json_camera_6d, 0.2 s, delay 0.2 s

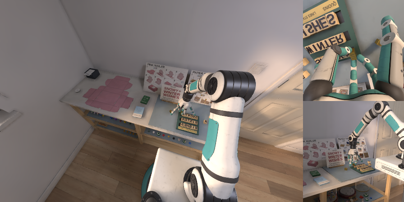R 268 95 898, -4 72 69, 0 -69 72, 23, tips 0 -20 147, 96 -31 142, 10 14 146, -12 17 148, -103 -33 138. Base. Camera 828, 0 -62 -78
{"arm": {"position": [0.268, 0.095, 0.898], "rotation": [-0.999, -0.032, -0.029, 0.001, -0.693, 0.721], "gripper": 0.023, "thumb": [0.000, -0.020, 0.147], "index": [0.096, -0.031, 0.142], "middle": [0.010, 0.014, 0.146], "ring": [-0.012, 0.017, 0.148], "little": [-0.103, -0.033, 0.138]}, "base": [0.000, 0.000, 0.000]}

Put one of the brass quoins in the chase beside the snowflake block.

{"arm": {"position": [0.271, 0.102, 0.905], "rotation": [-0.999, -0.003, -0.035, -0.023, -0.702, 0.712], "gripper": 0.008, "thumb": [0.000, -0.014, 0.144], "index": [0.096, -0.031, 0.142], "middle": [0.008, 0.012, 0.145], "ring": [-0.008, 0.010, 0.144], "little": [-0.103, -0.034, 0.138]}, "base": [0.000, 0.000, 0.000]}
